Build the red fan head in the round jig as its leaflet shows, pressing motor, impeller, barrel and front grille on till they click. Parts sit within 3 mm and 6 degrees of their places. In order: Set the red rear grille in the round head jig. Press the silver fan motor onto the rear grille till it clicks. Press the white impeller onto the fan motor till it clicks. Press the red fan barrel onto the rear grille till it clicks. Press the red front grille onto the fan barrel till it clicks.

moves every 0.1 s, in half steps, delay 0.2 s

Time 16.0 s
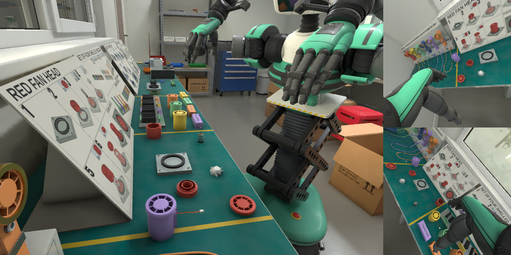C524 R512518449500600500423500436096t515488623i521606624m504606625r487607622l472604602e507511536 L560525360501600500576499564096t515512623i521394624m504394625r488393622l472396602e651519364

hold
B501500495
B502499482
B504498466
B506497451
B508496439
B508496432
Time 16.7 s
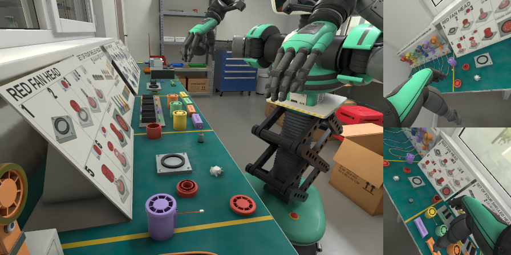C524 R507518459500600500418500443096t515488623i521606624m504606625r487607622l472604602e509511547 L547524366501600500582499557096t515512623i521394624m504394625r488393622l472396602e638519362

B508496430
R502498501 L502498501 B508496434
B507497443
B505498456
B504499472
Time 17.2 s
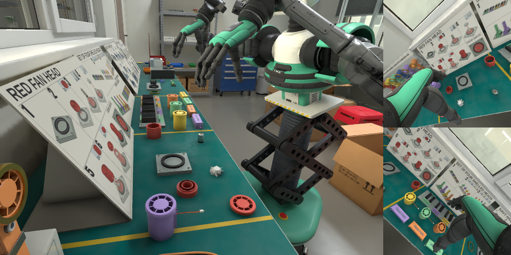C524 R497518489500600500407500464096t515488623i521606624m504606625r487607622l472604602e521511573 L515524389501600500593499536096t515512623i521394624m504394625r488393622l472396602e602519364

B502499488
hold
hold
hold
hold
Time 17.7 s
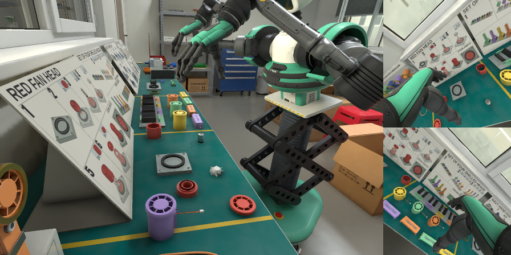C524 R496518495500600500405500469096t515488623i521606624m504606625r487607622l472604602e524511578 L509524394501600500595499532096t515512623i521394624m504394625r488393622l472396602e595519365

hold
hold
Li501500500r500513502l500503502
Li502500500m501500500r500546492l502524507
Li502500500m502500500r502561468l506556494
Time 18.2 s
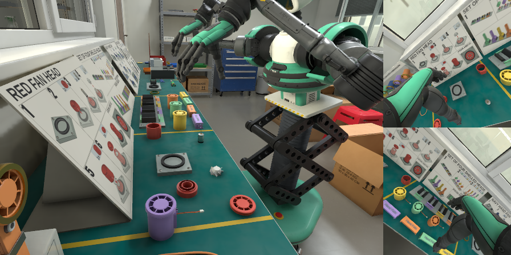C524 R496518495500600500405500468096t515488623i521606624m504606625r487607622l472604602e524511578 L509525394501600500595499532096t515512623i521394624m504394625r488396622l472396603e595519365

Lr503549450l507561465
Lr502521455l504538454
Lr501504476l501509465
Ll500500488
Lt500499500i501503501m500501500r500500497l501499495
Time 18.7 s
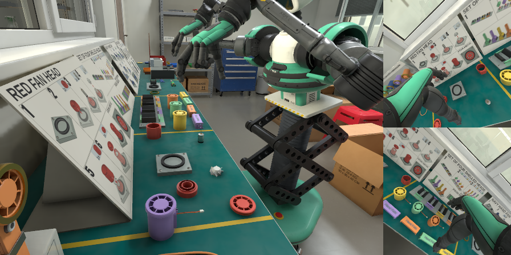C524 R496518495500600500405500468096t515488623i521606624m504606625r487607622l472604602e524511578 L509525394501600500595499532096t515512623i523394624m506394625r490460569l478462565e595519365

L499506490t500494501i501510501m500507500
L497516477t500489501i500515501m500512500
L495530459t500485501i500512500m500512500
L491542445500498500500i500504500m500511500
L489552430t500495500i500503500m500505500
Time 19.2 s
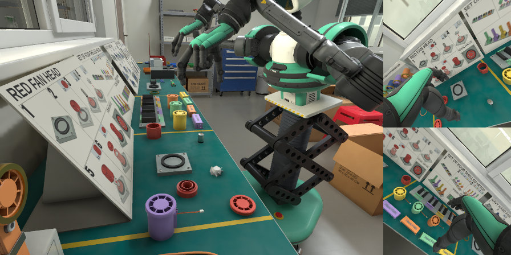C524 R496518495500600500405500468096t515488623i521606624m504606625r487607622l472604602e524511578 L508528390501600500595499532080t515501624i524409626m506405625r490460566l479461560e598520364

L489558423500498500500t500498500i500501500m500501500
L486560419499496502500t500492500i500505500m500502500r500499499l500500499
L486560419t500499500i500499500m501500500r500499500
L488562420499498502500i500500499m500502500
L489562418500496500500i500499500m500501500
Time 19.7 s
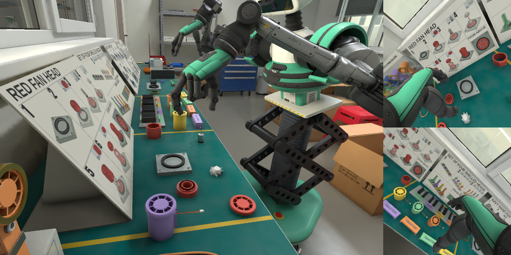C524 R496518495500600500405500468096t515488623i521606624m504606625r487607622l472604602e524511578 L505543370501600500594499534065t515492624i524413626m506411625r490460566l479461559e605524363

L489566423
L488572432499496502500
L492574448e506512501
L495572466499498502500e506510501
L499560483
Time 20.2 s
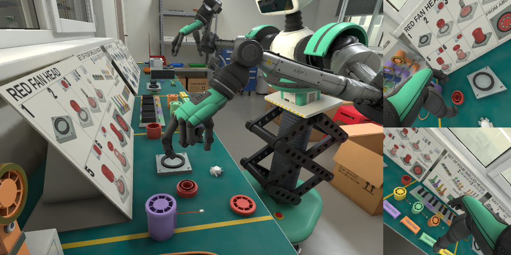C524 R496518495500600500405500468096t515488623i521606624m504606625r487607622l472604602e524511578 L502561351501600500593499536068t515495624i524412626m506411625r490459566l479461559e608527363

L500546496
L500526500
hold
hold
hold
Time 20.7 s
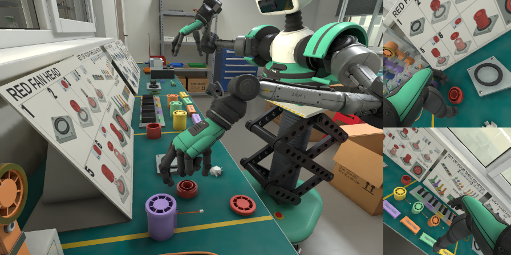C524 R496518495500600500405500468096t515488623i521606624m504606625r487607622l472604602e524511578 L502571349500600500593500537068t515495624i524412626m506411625r490459566l479461559e609530363

hold
hold
L499498502
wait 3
L501516498
L502534497
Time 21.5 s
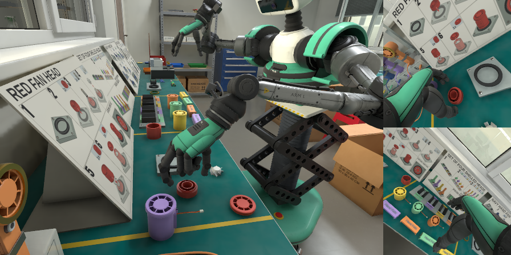C524 R496518495500600500405500468096t515488623i521606624m504606625r487607622l472604602e524511578 L501571349500600500593500537068t515495624i524412626m506411625r490459566l479461559e608530363

L502540497
L501534498
L500518500
hold
hold
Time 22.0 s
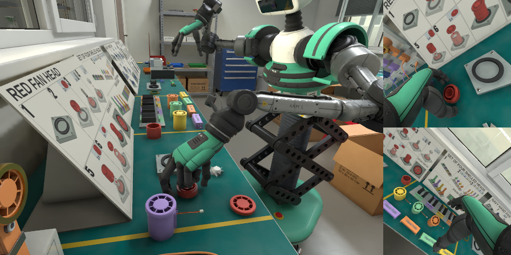C524 R496518495500600500405500468096t515488623i521606624m504606625r487607622l472604602e524511578 L502579349500600500593500537068t515495624i524412626m506411625r490459566l479461559e609532364

Lt500497500i500502500m500503500
Lt500492500i500508500m500508500
Lt500488500i500511500m500512500
Lt500489500i500511500m500512500
Lt500499500i500501500m500501500
Lt500497500i500502500m500501500r500500498l500499499
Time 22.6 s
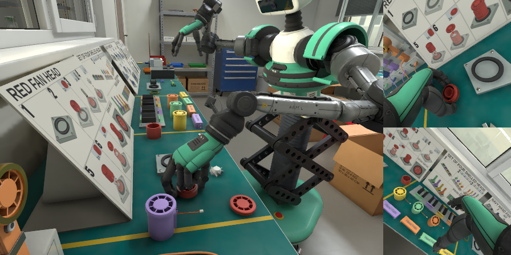C524 R496518495500600500405500468096t515488623i521606624m504606625r487607622l472604602e524511578 L502579349500600500593500537047t515484624i524422626m506423625r490459566l479461559e609532364

Lr500500497l501499498
Lt500496499m500503499r500500497l501500497
Lt500496499i500503499m500503499r500500497l500500498
Ll500499498
Lm500502500r500499498
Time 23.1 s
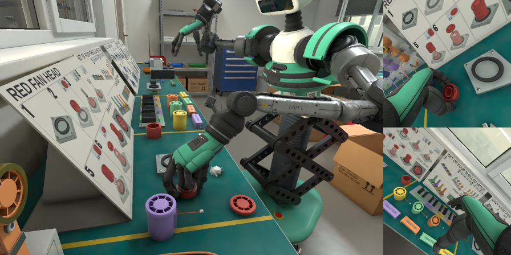C524 R496518495500600500405500468096t515488623i521606624m504606625r487607622l472604602e524511578 L502579349500600500593500537045t515483624i524423626m506424625r490459563l479461556e609532364

L500496500
L500480500t501496500
L501458503500498500500
L498432508500494500500
L493418519500490500500
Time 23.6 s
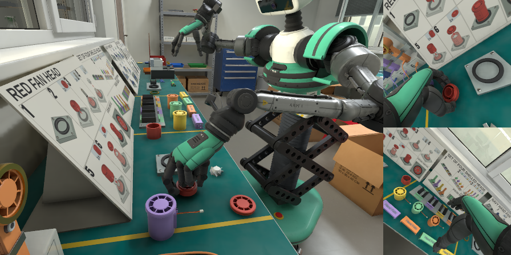C524 R496518495500600500405500468096t515488623i521606624m504606625r487607622l472604602e524511578 L502576349500600500593500537044t515483624i524424625m506425625r490459561l479459555e609532364

L482424548502488501500
L472442577502486501500
L463472595500484500500e449504514
L461502598500484500500
L469536582502486501500
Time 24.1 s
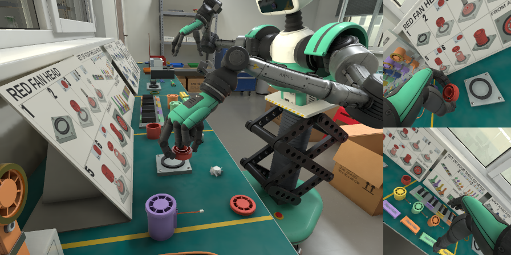C524 R496518495500600500405500468096t515488623i521606624m504606625r487607622l472604602e524511578 L497559361499600501589501547044t515483624i524423625m506425625r490459561l479459555e604529364

L480556556502488501500
L490558527
L496544510500496500500
L500526500
hold
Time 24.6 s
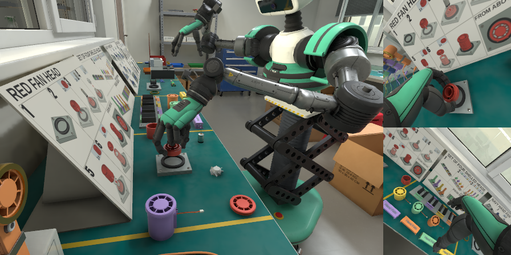C524 R496518495500600500405500468096t515488623i521606624m504606625r487607622l472604602e524511578 L491571376499600501583500556044t515483624i524423625m506425625r490459561l479459555e594535369

hold
hold
L503502499496500495500
L504506498494500491500
L503508499494500494500
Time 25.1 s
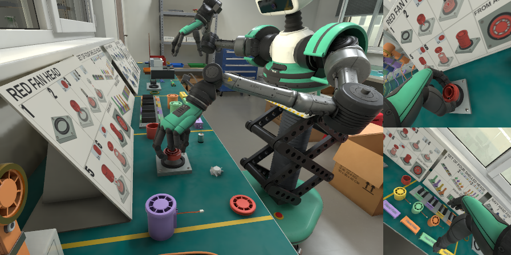C524 R496518495500600500405500468096t515488623i521606624m504606625r487607622l472604602e524511578 L491572376499600501583500556044t515483624i524423625m506425625r490459561l479459555e595535369

L501508498
L500508500
L500508500
L502506501
L502504501
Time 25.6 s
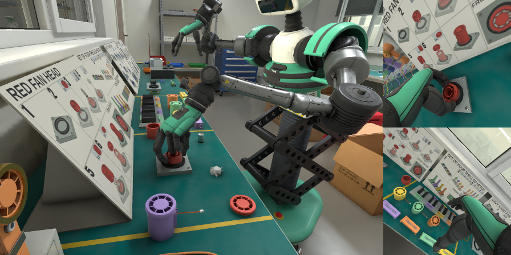C524 R496518495500600500405500468096t515488623i521606624m504606625r487607622l472604602e524511578 L492574375503600498583499556044t515483624i524423625m506425625r490459561l479459555e593536370

hold
L500500500
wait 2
L501502498t500498500i500501500m500501500
L501500498t500499500i500499500m500499500
L501484498t500501500
L501464503t500502500i500498500m500498500
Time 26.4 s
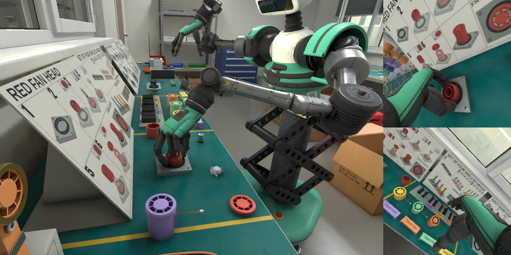C524 R496518495500600500405500468096t515488623i521606624m504606625r487607622l472604602e524511578 L492575375502600498583499556045t515483624i524424625m506425625r490459561l479459555e594536370

L504440512500506500500t500503500i500498500m500498500
L513432524500510500500t500496500i500502500m500502500r500501505l500501504e504474490
L529440548502514501500i499502501m500502500
L540456572502518501500t500494499i499502500r500500502l500501502
L549478584503518499500t500499500i500503500m500501500r500500501l500501501
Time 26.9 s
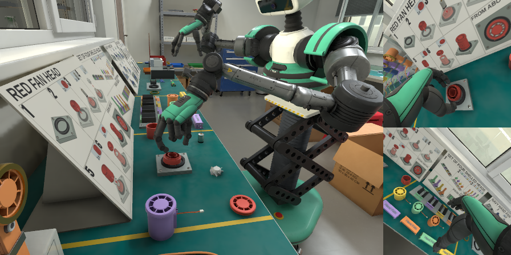C524 R496518495500600500405500468096t515488623i521606624m504606625r487607622l472604602e524511578 L493565378502600497585499553048t515485624i524422625m506423625r490459562l479460556e593533369

L551492590503518499500t500497500i500502500m500502500l501500500
L552502591504518500500t500501500m500501500l501500501
L551510590502520501500
L543522576502518501500
L533534558503514499500
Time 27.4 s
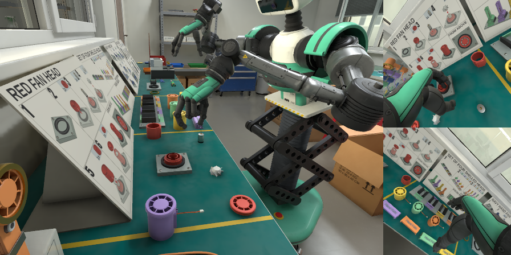C524 R496518495500600500405500468096t515488623i521606624m504606625r487607622l472604602e524511578 L506559401500600499593500537039t515480624i523425625m506426625r490460566l479461559e599533367

L520538533503508499500
L508536514e508504498
L501522503
hold
hold
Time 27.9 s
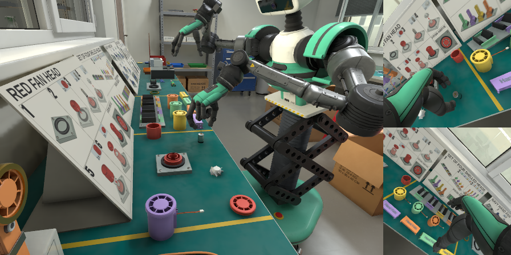C524 R496518495500600500405500468096t515488623i521606624m504606625r487607622l472604602e524511578 L512567412500600500596500529040t515481624i523425625m506426625r490460566l479461559e602535367

hold
L501516498
L500532496
L500536496
L499528497
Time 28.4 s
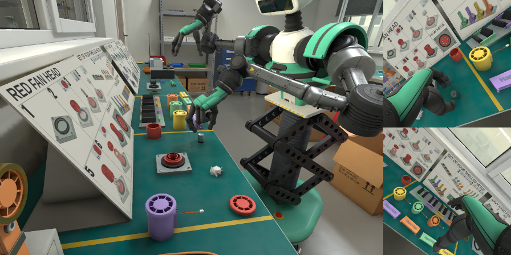C524 R496518495500600500405500468096t515488623i521606624m504606625r487607622l472604602e524511578 L512571411500600500596500529040t515481624i523425625m506426625r490460566l479461559e603536367

L501518498
hold
hold
Lt500498500i500503500m500503500
Lt500493500i500509500m500508500
Lt500489500i500512500m500512500
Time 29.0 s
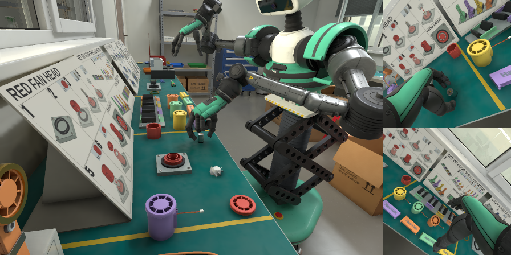C524 R496518495500600500405500468096t515488623i521606624m504606625r487607622l472604602e524511578 L512575411500600500596500529040t515481624i523425625m506426625r490460566l479461559e604537367

Lt500490500i500512500m500512500
Lt500490500i500506500
Lt500492501i500506500m500505500
Lt500500499i500503499m500501499
Lt501497498i499506498m500502499r500500498l500500498
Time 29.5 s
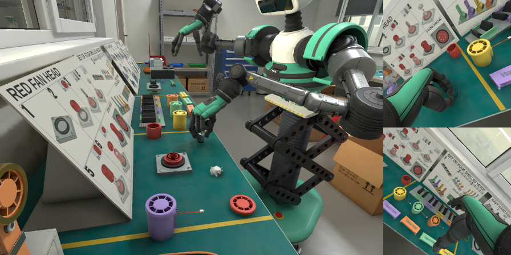C524 R496518495500600500405500468096t515488623i521606624m504606625r487607622l472604602e524511578 L512575411500600500596500529016t515470624i524438626m506440625r490460566l479461559e604537367

Lt502491496i498508497m500504498r500500497
Lt502488496m500504498l501500497
Lt502487496i499509497m500505498r500500497
Lt502488497r500500497l501499498
Li499510497l500500498
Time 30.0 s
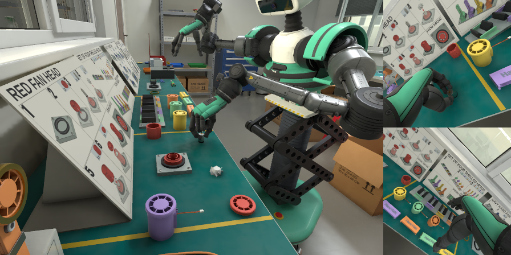C524 R496518495500600500405500468096t515488623i521606624m504606625r487607622l472604602e524511578 L512575411500600500596500529011t515468623i523439626m506445623r490460563l479461557e604537367

Li498510497m500502500r500500497l500500498
Lm500501500l500500498
L500496500t502494498i498508497m500499500r500499497l500499498
L500480500l500499498
L500460500r499499498
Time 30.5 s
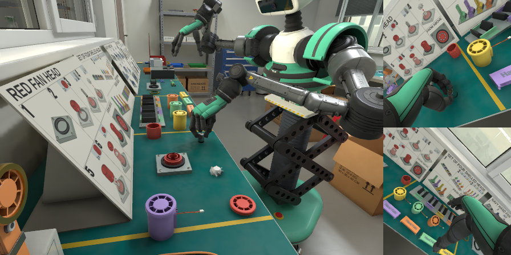C524 R496518495500600500405500468096t515488623i521606624m504606625r487607622l472604602e524511578 L512575411500600500596500529010t515467624i525439626m506446624r490460559l479460554e604537367

L497436493i498508498r499499498l500499499
L492420483
L478424459502500501500t503492498r500499499l500499499
L463440435
L454464415t503491498m500501500r500499499
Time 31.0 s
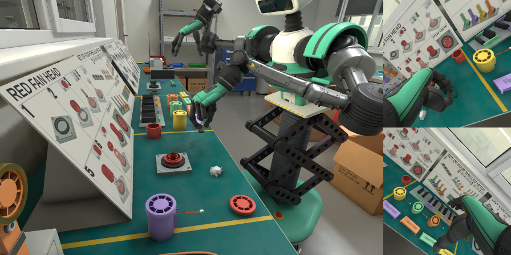C524 R496518495500600500405500468096t515488623i521606624m504606625r487607622l472604602e524511578 L511561408500600500596500529011t515468623i524439626m506445623r490458556l478459552e601533366

L449484408501500503500t503490498i498509497
L447498402t503489497i498510496m500502499e497490498
L450508406i498511496e493492500
L458524420t503487496i498512496m500503499
L467540440500500504500
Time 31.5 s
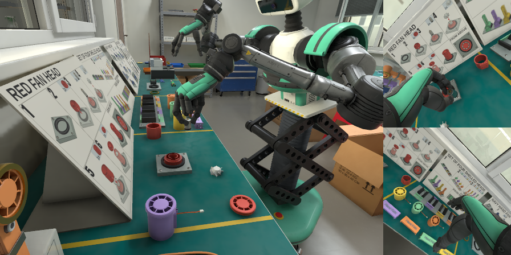C524 R496518495500600500405500468096t515488623i521606624m504606625r487607622l472604602e524511578 L498555385499600501596501529011t515468624i524439626m506446623r490457556l478458551e599529365

L481546465
L494540487499500502500
L500524500
hold
hold
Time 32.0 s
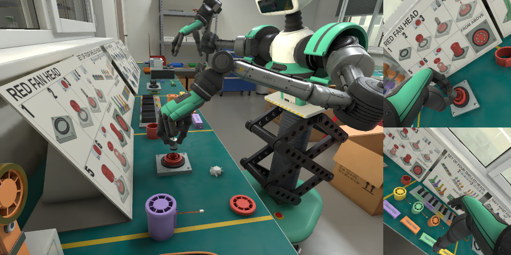C524 R496518495500600500405500468096t515488623i521606624m504606625r487607622l472604602e524511578 L492564374498600502596502529010t515468624i524439626m506447623r490457556l478458551e599532366

L500500500
Lt503484495i498514495m500503499
L500504500499500502500t504475491i497518494m499507497r500500501
L498508499t504474490i496519493
L500510500t505474489i495521492m499506497r500499500
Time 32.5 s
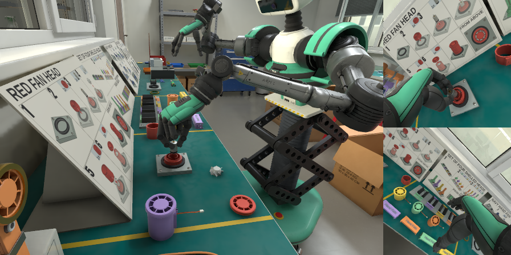C524 R496518495500600500405500468096t515488623i521606624m504606625r487607622l472604602e524511578 L492565374497600501596503529008t515467624i525439626m506448623r490457556l478458551e599532366

L500510500t506476490i494524490m500504499
L500510500i494525490m500502500
L500512500
L500514500t503479492i502523492m501495503
L501516498t498484495i506522493m501489506
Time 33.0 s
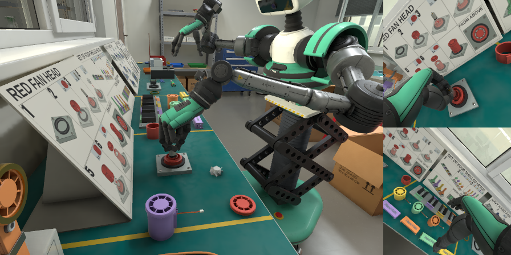C524 R496518495500600500405500468096t515488623i521606624m504606625r487607622l472604602e524511578 L492568374497600501596503529003t519464623i515436627m505457619r490457556l478458551e599533367

L501514498t496485494i503525491m501491504
L502512501t498484494i498524491m500498501
L502510501t502484494i497522492m500501499
L500512500
L500516500t505481493i495521491m500502499
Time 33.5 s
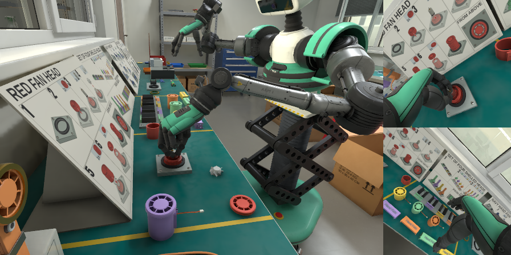C524 R496518495500600500405500468096t515488623i521606624m504606625r487607622l472604602e524511578 L492571374496600501596503529006t513465623i525439627m506449623r490457556l478458551e600534367

L502520501t507478491i493521491m500504498
L502522501t509476490i493522491m500505498
L502526501i493522490
L502526501i491522490
L502526501t510477491i491522491m500502500
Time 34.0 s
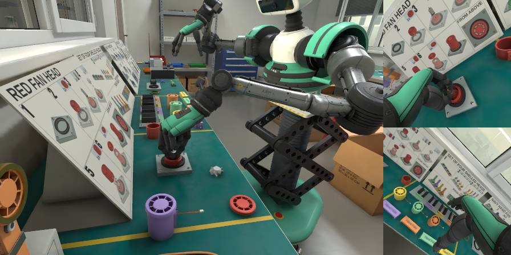C524 R497518495500600500405499468096t515488623i521606624m504606625r487607622l472604602e524511578 L492572374495600501596504529002t511463622i528441626m506451622r490457556l478458551e600535367

Lt507477491i501520493m499505497
hold
hold
hold
L499514506
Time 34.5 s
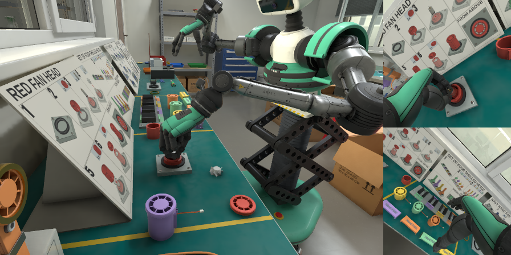C524 R497518495499600500405499468096t515488623i521606624m504606625r487607622l472604602e524511578 L492572374495600501595505529002t513462623i521439627m505453621r490457556l478458551e601535367

L499502506
L499496506t505477490i499521492m500505497
L500492507
hold
hold
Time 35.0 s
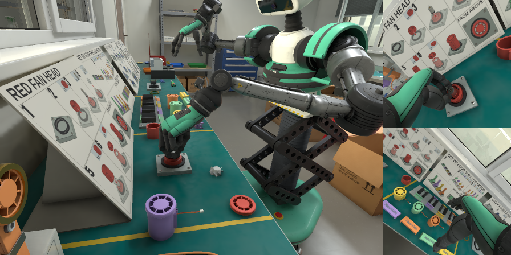C524 R496518495500600500405500468096t515488623i521606624m504606625r487607622l472604602e524511578 L492571373496600501596503529000t512460622i526441626m504453621r490457556l478458551e600535367

Lt506479491i495516494m501506497
hold
L500500500500500500500i495515494m501507497
Lt506479491i495515494m500509496
hold
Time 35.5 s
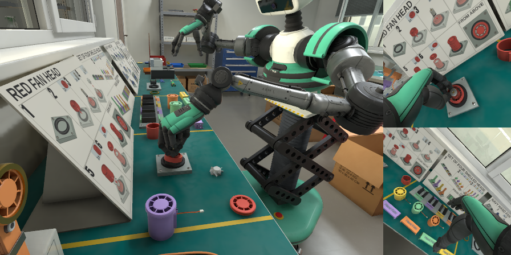C524 R496518495500600500405500468096t515488623i521606624m504606625r487607622l472604602e524511578 L491570373496600501596504529000t512459622i526446625m506451622r490457556l478458551e600534367

Lt503481491i496512495
Lt502484493i496510496m497508497
Lt502486494i497508496m498506497
Lt501496498i498500499m499499499r500501502l501501502
Lt501513502i500487501m500485502r500502506l501502505
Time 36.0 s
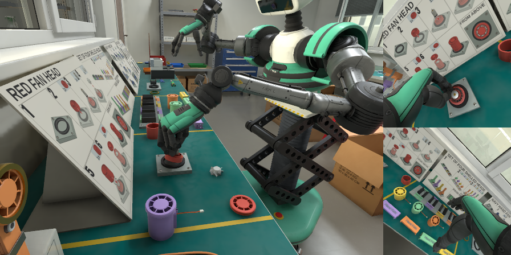C524 R496518495500600500405500468096t515488623i521606624m504606625r487607622l472604602e524511578 L491570373495600501595504530000t515456622i524450625m506451623r490457556l478458551e600534367

Lt500522502i501483501m500481502
Lt501523503i501484501m500482503l500501504
Lt501518502i500485500r500500502
Lt500505501i499494500r500500502l500500502
Li500498500r500500502l500500502
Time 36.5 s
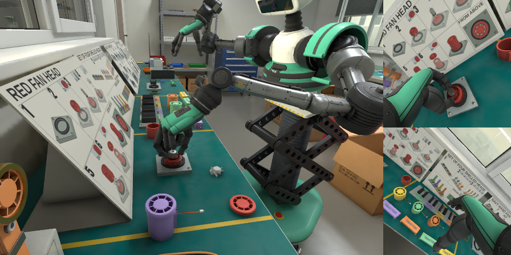C524 R496518495500600500405500468096t515488623i521606624m504606625r487607622l472604602e524511578 L492571374496600501596504529029t516476624i524433625m507431625r490459562l479460556e600534367

Lt499497500i500502500r500500502
Ll500500502
Lr500501501
Lr500501501
hold
L502494501t500504500i500496500m500496500
L500482504t500510500i500490500m500490500
L507464504501502498500
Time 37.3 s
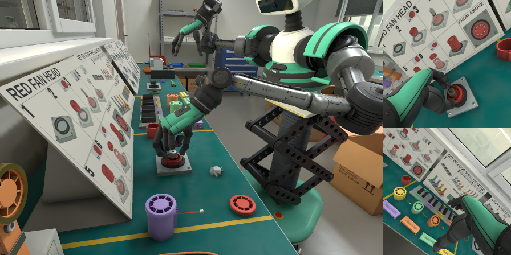C524 R496518495500600500405500468096t515488623i521606624m504606625r487607622l472604602e524511578 L492571374496600501596504529033t515477624i524430625m506430626r490460565l478461560e600534367

L524448499
L546444491499502497500
L573458484
L594482480499502497500
L601506477499504497500
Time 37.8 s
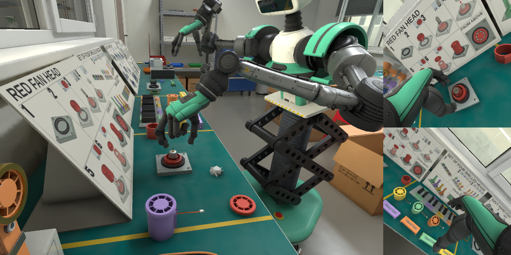C524 R496518495500600500405500468096t515488623i521606624m504606625r487607622l472604602e524511578 L496561373497600501596503528052t515486624i524420625m506420626r490460566l478461560e603531365

L591528481500504496500
L564552488
L536564491502502497500
L515558495
L506540499
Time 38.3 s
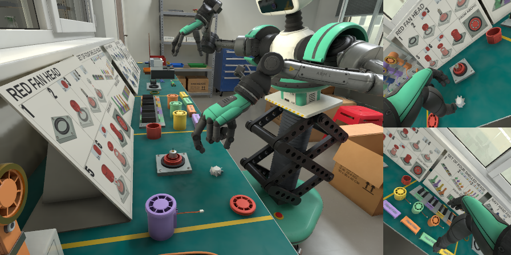C524 R496518495500600500405500468096t515488623i521606624m504606625r487607622l472604602e524511578 L519564369499600500597501526052t515487624i524420625m506420626r490460566l478461560e626521361

L502518501
hold
hold
L500516500
L498530499
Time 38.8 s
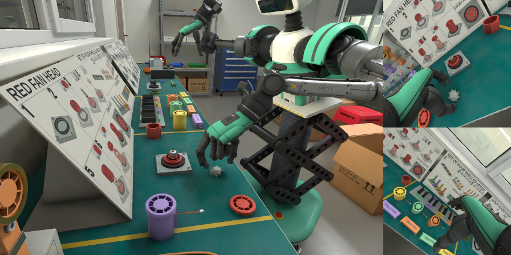C524 R496518495500600500405500468096t515488623i521606624m504606625r487607622l472604602e524511578 L521573368500600500597500525052t515487624i524420625m506420626r490460566l478461560e628521361

L500534500
L500528500
L500516500
hold
Lt500496500i500503500m500503500
